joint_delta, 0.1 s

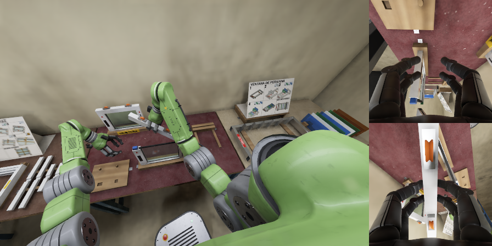R joints -8 3 67 61 128 153 -6, 570 -75 340, 22 23 -95, -73 68 0, 20, tips 18 -18 146, 18 18 146, -18 18 146, -18 -18 146. L joints 9 42 22 27 162 129 -67, 630 167 189, -13 -48 -87, 97 -26 0, 40, tips 18 28 147, 18 -28 146, -18 -29 146, -18 28 147. Torso joints 837. Base. Camera 107 -33 861, 60 -29 -75, -43 -90 0

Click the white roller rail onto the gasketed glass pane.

R474486510519421525614485t500520491i500471486m500473487r500528487 L499498501502500500501501i500500500m500501500r500500500
